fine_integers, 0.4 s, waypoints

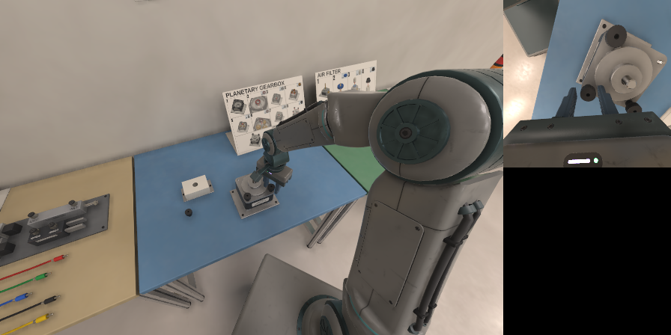R 371 286 122, 0 -1 -100, 22 98 -1, 37. Base. Head 26 50. Camera -7 184 690, 58 28 -77, 44 -90 0
37072,28636,12169,3470,31192,-107,3679,0,0,0,4517,8728

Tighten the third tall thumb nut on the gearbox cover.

37079,28647,12158,-12017,29051,-63,3679,5,9,2,4509,8722
